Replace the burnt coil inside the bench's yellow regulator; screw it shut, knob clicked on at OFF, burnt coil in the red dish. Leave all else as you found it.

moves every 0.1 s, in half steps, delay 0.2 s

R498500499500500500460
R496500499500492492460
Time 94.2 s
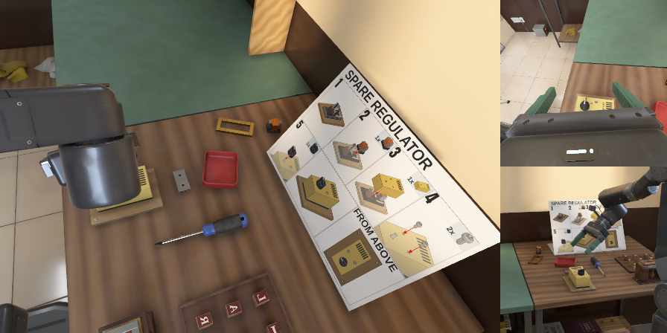C554 R439612335455564563583503556110e398522260

R495502496501482477460
R494506494503464457460
R494508494504444439474
R494510494504428430500
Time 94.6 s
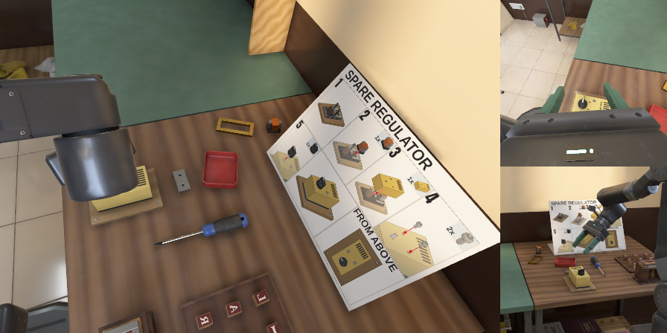C554 R439613335458571557573488568057e395521260

R492510491503422428500
R493510489500420431500
R494508492499416435500
R496506493496414438500
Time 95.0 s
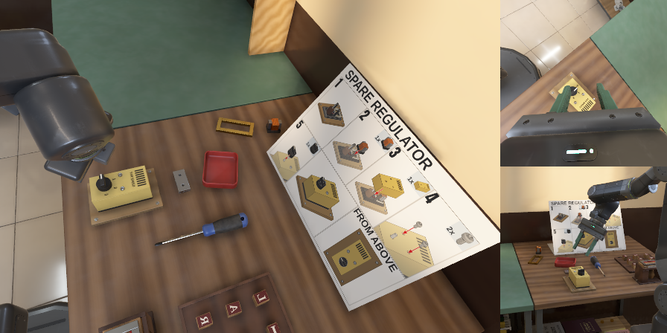C554 R438616333473588539510463592049e389520258

R494506492493412441500
R496506493490410445500
R495506494488408448500
R495504494485408452500
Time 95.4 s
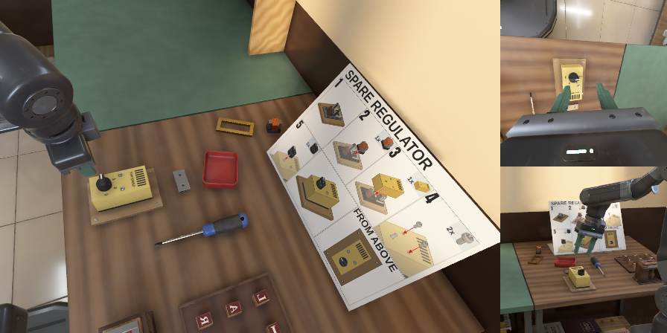C554 R437617331495597523436479574049e384519256

R495502494481408452500
R497504495479406454500
R497504497475406457500
R495502496473408458500
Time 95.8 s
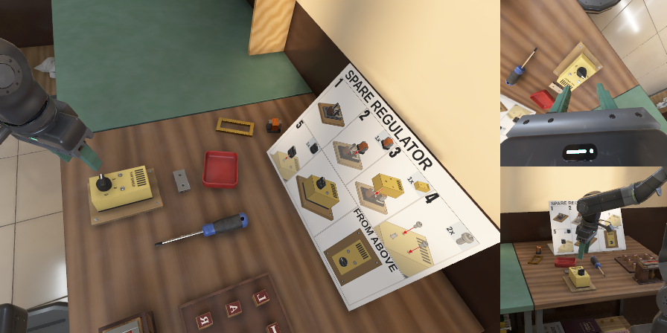C554 R436618330518597514402516512049e381519253

R495502496470408460500
R495502496468408461500
R496500499465408462500
R494500498462408461500
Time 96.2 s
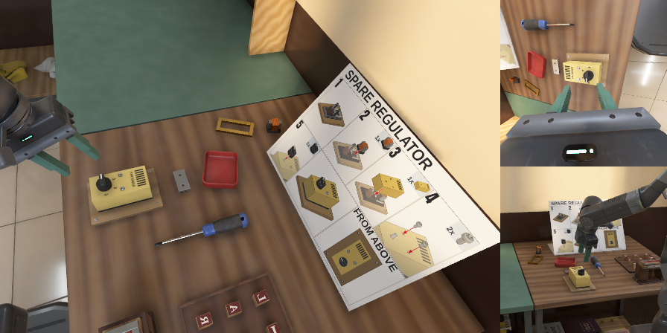C554 R436619330538591513429538441049e379519251

R494502500460410461500
R494502500459412463500
R494500500457414464500
R494500500464428468500
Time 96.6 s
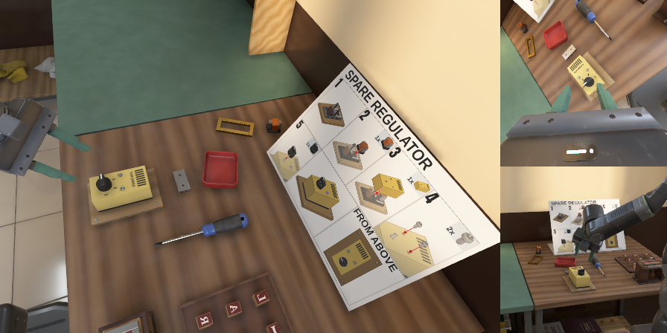C554 R434619330553582519496524403049e378519248

R496502501473450477500
R496500501485472487500
hold
hold
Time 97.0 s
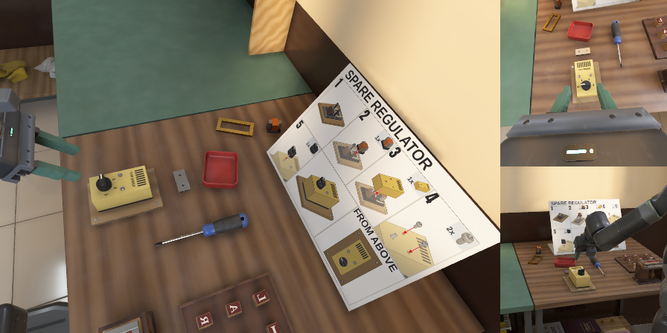C554 R433619330559577525538500408049e378519247

R502502499500500500500
R508516500
R515534505500502500500
R521550506
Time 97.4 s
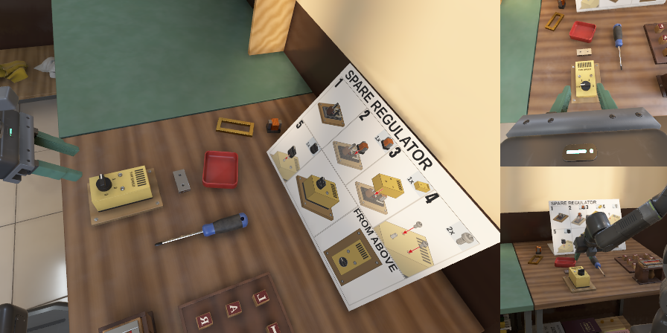C554 R434620330559577525539500408049e378519248

R525556506500502500500
R525554506
R523548507
R515536505
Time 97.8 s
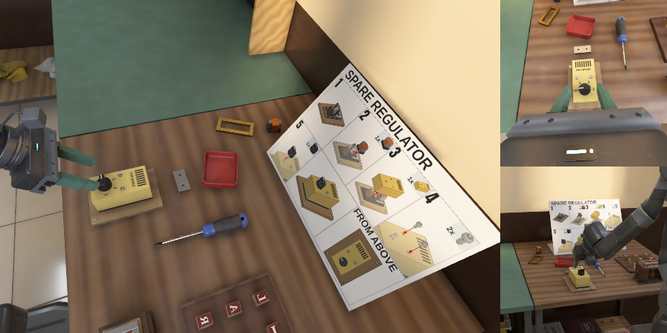C554 R440632332560577524538500407049e382520261

R506522500
R501508498
hold
hold
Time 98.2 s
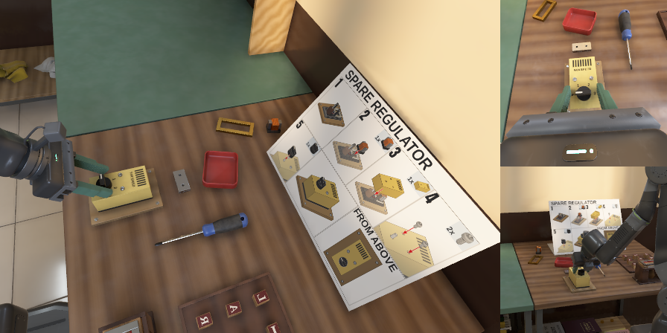C554 R442638332560577524538500407049e385521267

R500498500500502500500
R500498500500502500460
R500500500500500500460
R498500499500500500460
hold
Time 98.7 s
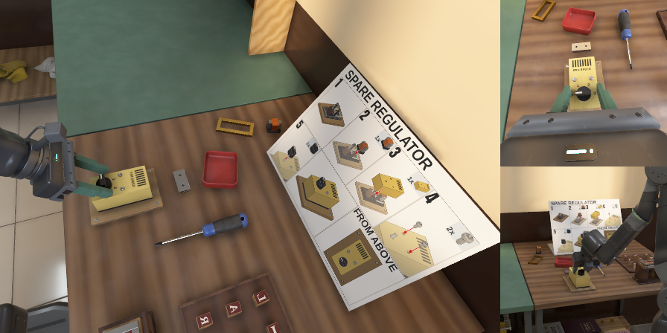C554 R442638332560577524537500407049e385521267

R500498500500500500460
R500498500500500500472
hold
hold
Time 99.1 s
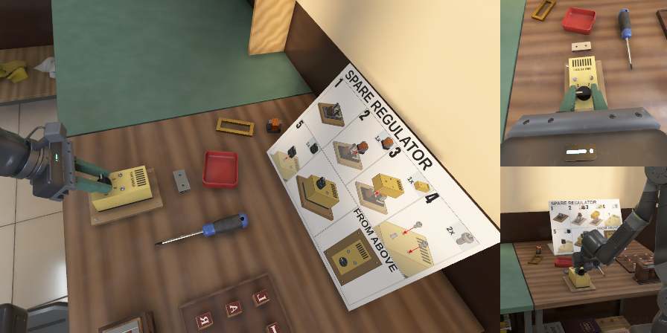C554 R442638332559577523537500407028e385521268

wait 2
R500494500
R501486498
R503468490501502498500
R507460477501508498500
R521484444500518500500
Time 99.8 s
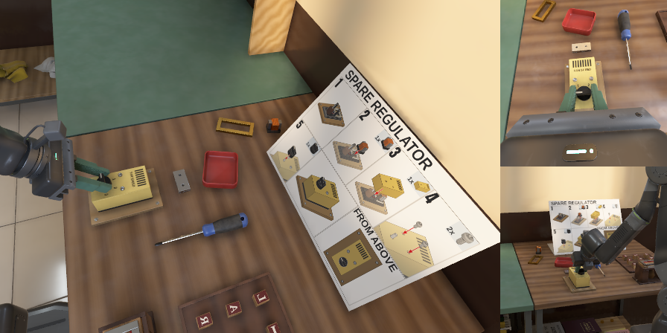C554 R442636332559577524537500407028e384521264

R532518414500528500500
R537538400500532500500
R537544400500532500500
R530552415500528500500
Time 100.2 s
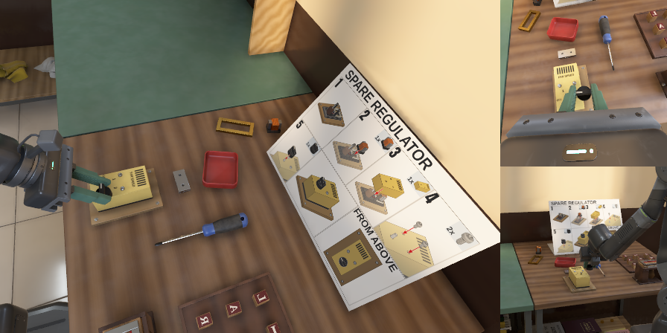C554 R447635318563577514522500402028e384520260

R521556437498522499500
R512558466498512499500
R503554489
R498536499
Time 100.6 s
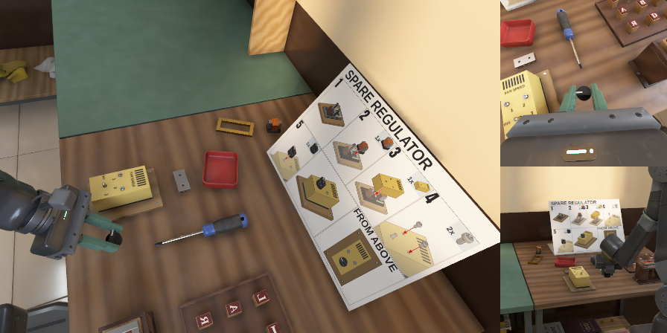C554 R454646302564577502503500400028e394522267

R498516501
R498504499
hold
hold
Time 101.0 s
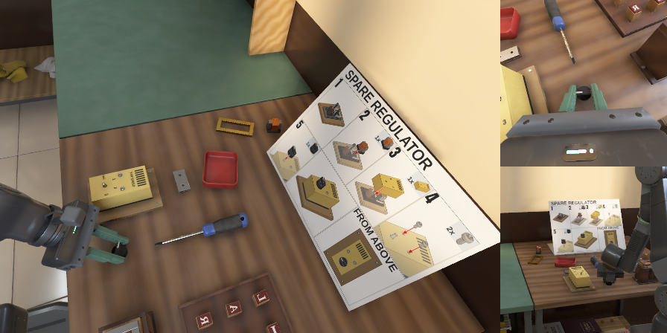C554 R454653302564576502503500400028e399524272

R498500499500500500518
hold
hold
hold
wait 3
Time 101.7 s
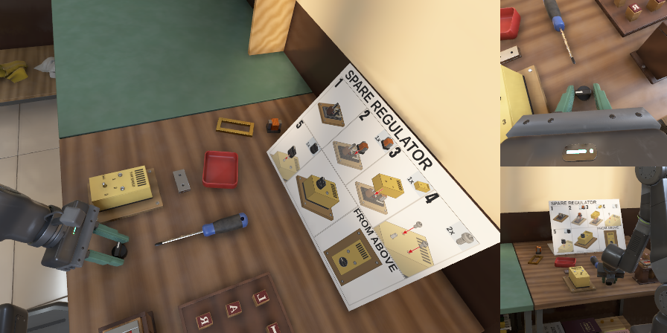C554 R454653301564577502503500400046e399524272

hold
hold
hold
R498498499
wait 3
R492484500499500498510
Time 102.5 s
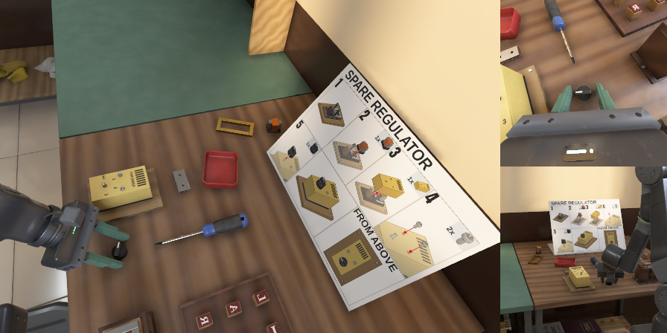C554 R454653302564577502503500400046e399524272

R488464498499502498500
R487442500502510499500
R495430503511526499500
R523444507525558501500
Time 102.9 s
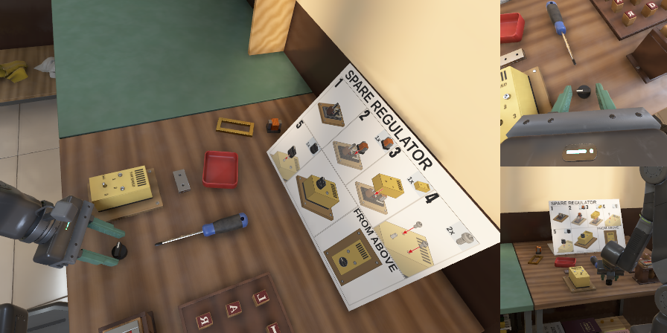C554 R452646302565576500500500400046e391522266

R557468513537586503500
R576486517543600503500
R583494517546606501500
R582498519544608499500
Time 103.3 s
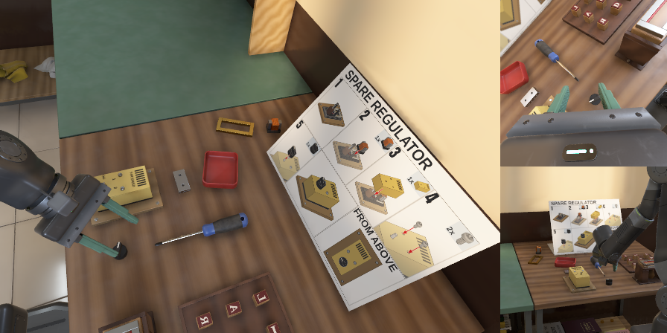C554 R462637304559579484446524419056e391522268

R580498520544608499500
R580498520544606501500
R579496522545604503500
R578496526544604505500
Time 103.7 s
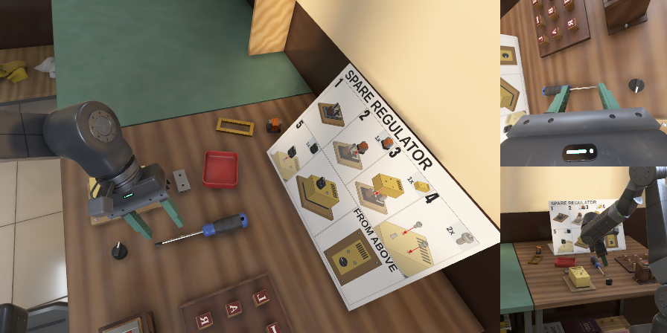C554 R480637309538588472408538495056e404527279

R577496528543602509500
R581498531544600513500
R581496531543596515500
R564496524533574514500
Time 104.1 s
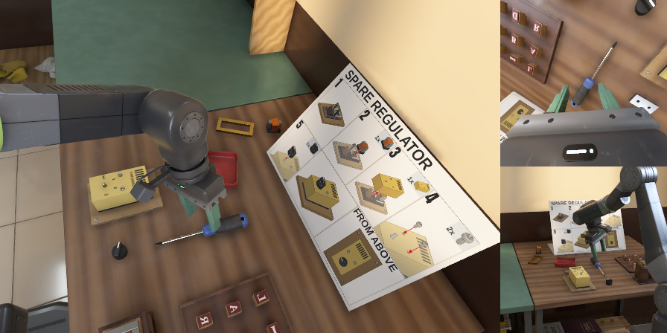C554 R498636315512598484434520573056e420535283

R541496517522546511500
R518496510513522506500
hold
hold
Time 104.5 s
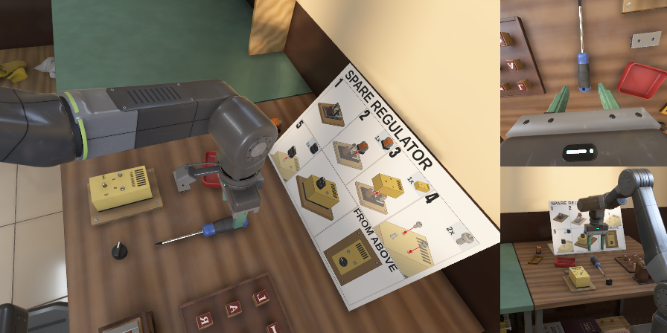C554 R508636320500600500467500595056e430541283

hold
R498516499
R499534498
R499548498
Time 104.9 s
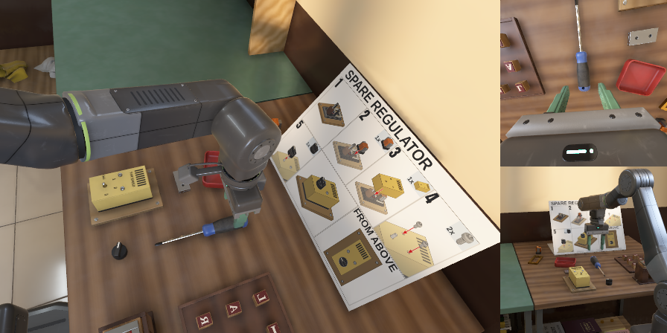C554 R508637319500600500468500595056e431541284

R496552499
R494552498
R496544499
R498530499
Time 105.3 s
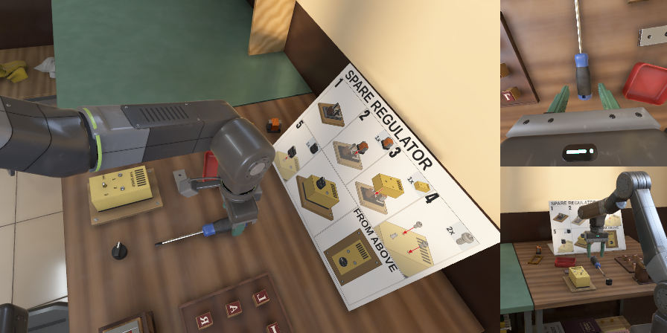C554 R507649319500600500467500595056e434544286

R498516499
R498508499
hold
hold
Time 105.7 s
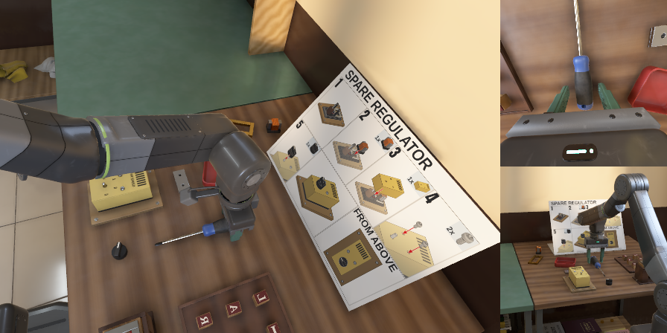C554 R507653319500600500467500595056e435546287

hold
R499498498500502500460
R499498498500502500460
R498498499500500500460
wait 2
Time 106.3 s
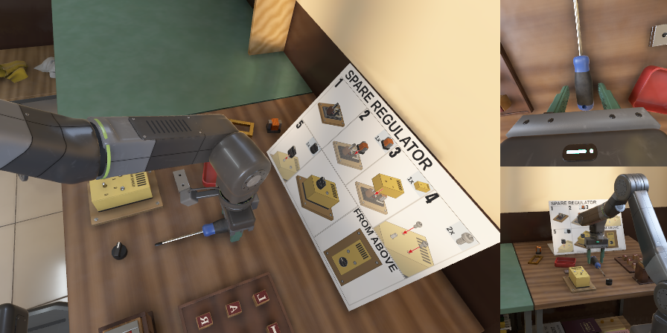C554 R507653319500600500468500595056e435546287

R498498499501500498461
hold
hold
hold
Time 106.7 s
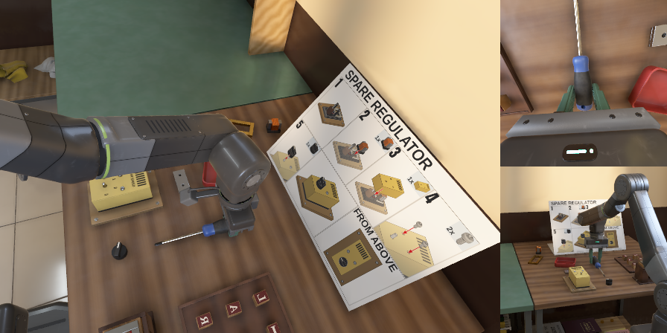C554 R507653319500600500468500595032e435545287

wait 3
R498496499
R498486499
R496460501500496500500
R488434505500488500500
R464420516501462498500
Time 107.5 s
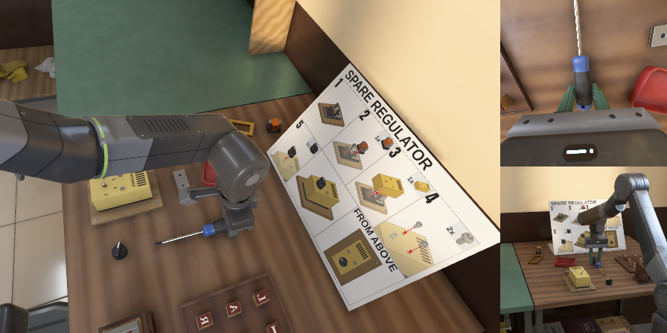C554 R507651319500600500468500595032e434544286

R439424528501432496500
R413448538501408496500
R399474544499396498500
R394488547498392499500
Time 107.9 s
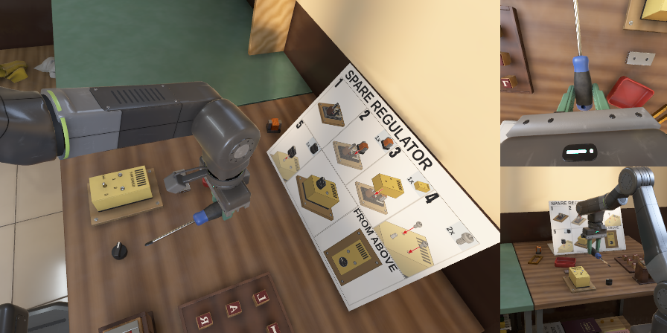C554 R497635324503600502434500576032e421535283

R391494548498390501500
R389498548498390499500
R392500547498390499500
R394498545498390499500
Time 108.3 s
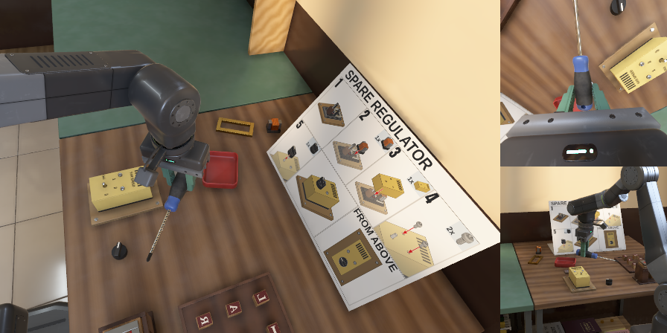C554 R474634334502600502400502502032e407530282

R394498547501390498500
R394500545501390498500
R396502546501390498500
R397510544499390498500
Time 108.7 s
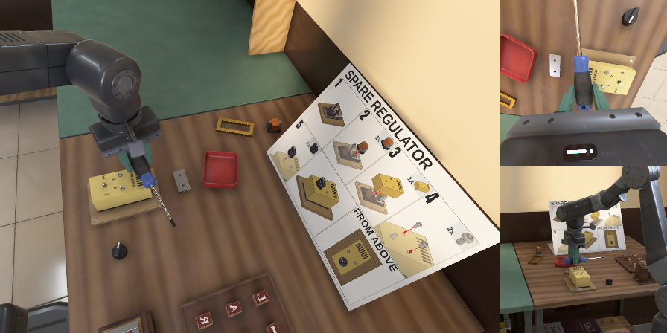C554 R450634345502600503433503426032e397527282

R402522541498392499500
R416546535496404501500
R436566526493422502500
R462570514498454501500
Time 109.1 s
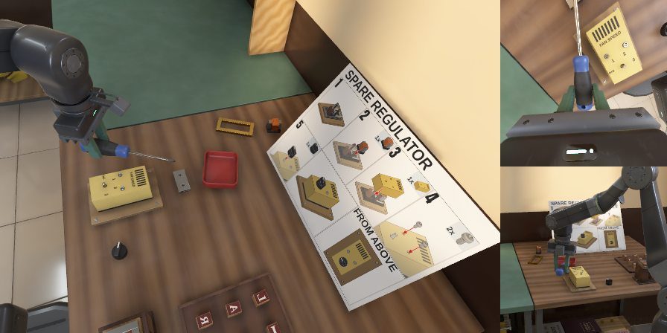C554 R428638354501600502509502400032e390528287

R487562502
R499540498
R501516498500500500500
R501502498
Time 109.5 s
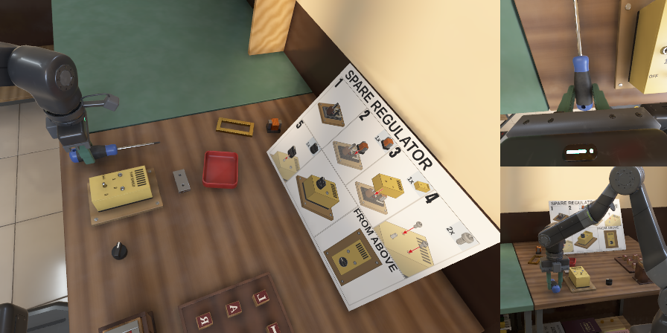C554 R421652357500600500537500407032e390532296

hold
hold
R500500500500500500518
hold
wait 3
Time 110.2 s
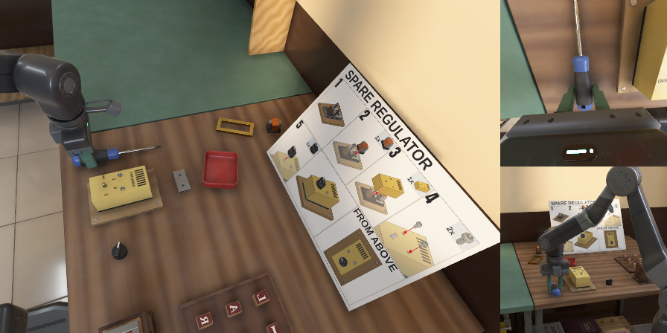C554 R422653357500600500537500407032e390532296

hold
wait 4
R499498498502500494500
R501498498505500489500
R501498498509500478500
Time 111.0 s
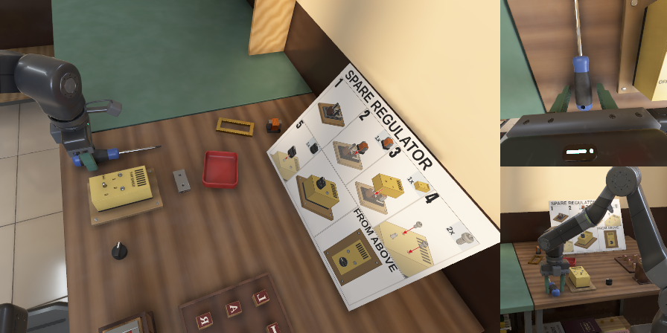C554 R422654357500600500537500407050e390532296

R502500499513500464500
R501498498517500459500
R501496498517500459500
R501498498516500461500
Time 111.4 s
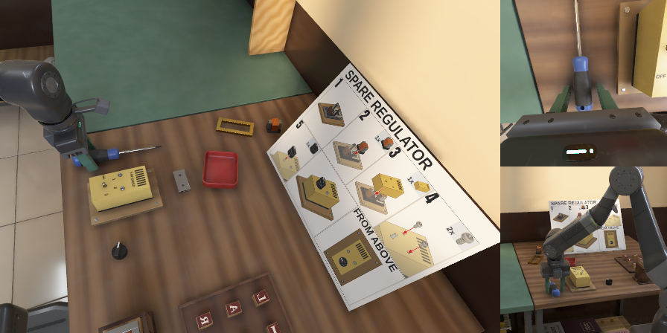C554 R422654357521598507537499407050e384530293

R500500500515500465500
R500498500514500467500
R502498499515500465500
R502498501515500463500
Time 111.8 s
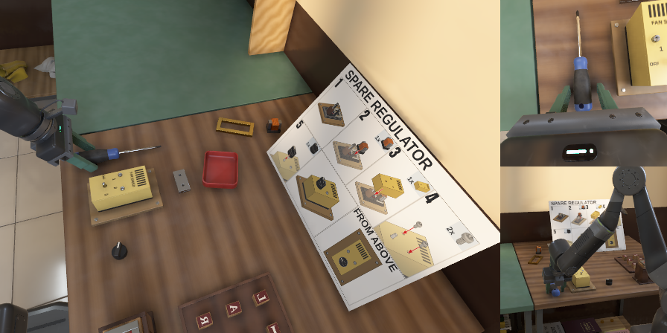C554 R422653357547586518537499407050e381530294

R502498501516498461500
R500496500515498463500
R499496502513500472500
R499498502509500484500
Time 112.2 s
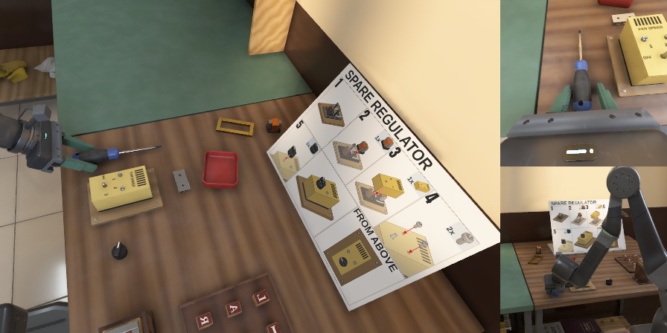C554 R423653357569567527537499407050e380534301

hold
R501498498
hold
hold
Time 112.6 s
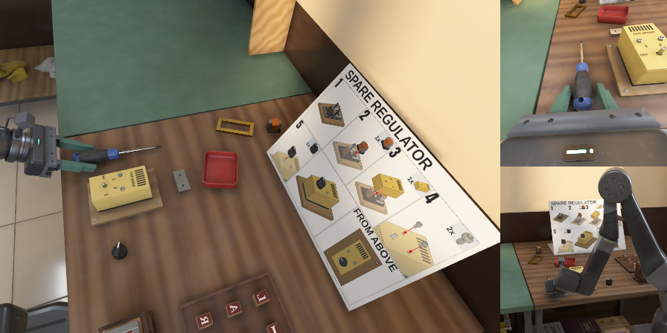C554 R423653357575558530537500407050e379536304

hold
hold
R501498496
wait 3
R500500500
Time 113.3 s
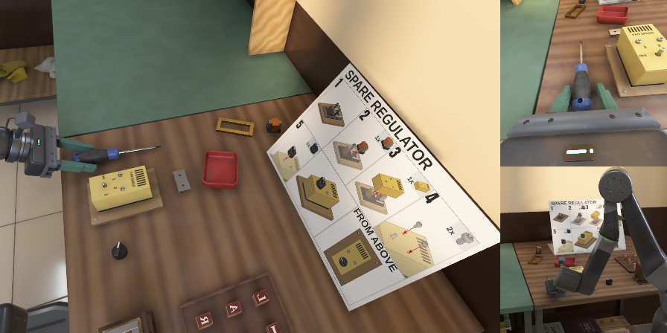C554 R423653357575559530537500407050e379536303

R501500502500502500500
R501498502500504500500
R501498502500504500500
hold
hold
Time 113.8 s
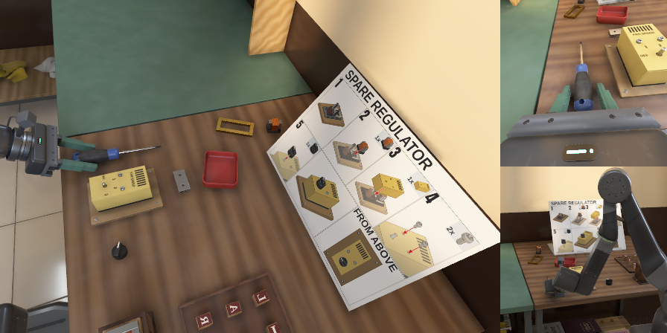C554 R423653358576559528535500406050e379536304

hold
R500498500500500500460
R500498500500500500460
R499498498500500500460
R499500498500500500460
hold
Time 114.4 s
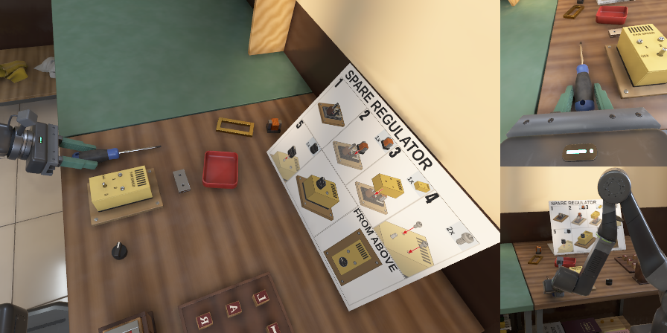C554 R423653358576559528535500406032e379536304

hold
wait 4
R498484499502502501500
R495466503508506502500
R484448518533528508500
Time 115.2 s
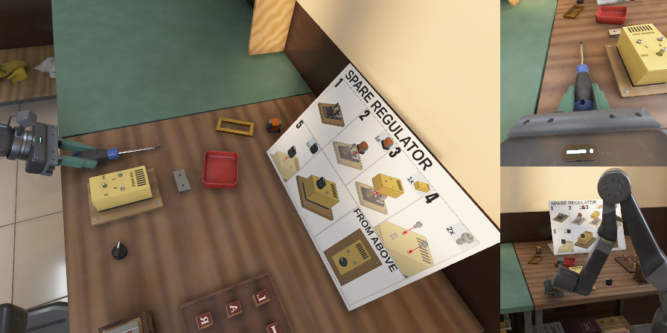C554 R423652358576559528534500406032e379536303

R474438532560552516500
R475436541575564521500
R485438542579566522500
R499432537579568522500
